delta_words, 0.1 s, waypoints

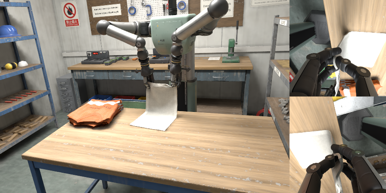R -5 462 1526, 11 99 -1, 49 -4 87, 0, tips 0 -4 144, 23 -5 143, 0 12 149, -23 -4 144. L 167 433 1426, -8 99 10, -49 5 -87, 0, tips 0 4 142, 23 -1 143, 0 -13 148, -23 -1 144. Base. Camera 1449, -3 33 94, 100 8 0

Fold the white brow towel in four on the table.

R left 2 down 1 near 3 tipaway 0t500515492i500500500m500483493r500497499 L left 2 down 2 near 4 tipaway 0t500491495i500499501m500513495r500500500
